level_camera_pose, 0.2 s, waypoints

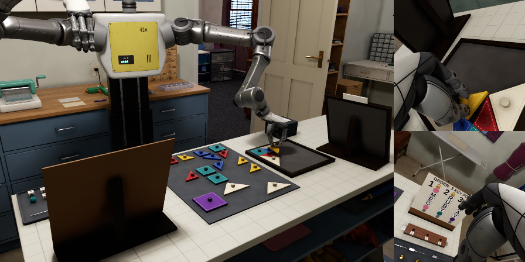R -337 105 1021, 0 100 0, 39 0 -92, 104, tips 9 -10 133, 25 112 135, 7 113 135, -11 113 131. L 342 543 1280, 0 100 0, -100 0 -5, 6, tips 16 -38 134, 26 -62 136, 7 -58 135, -11 -47 60. Base. Camera 1423, 0 35 94, 100 0 0
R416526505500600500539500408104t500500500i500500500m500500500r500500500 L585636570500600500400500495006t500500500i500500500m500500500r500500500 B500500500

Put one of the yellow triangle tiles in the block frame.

L586637571500600500401500487000t501492497i498507498m500501500
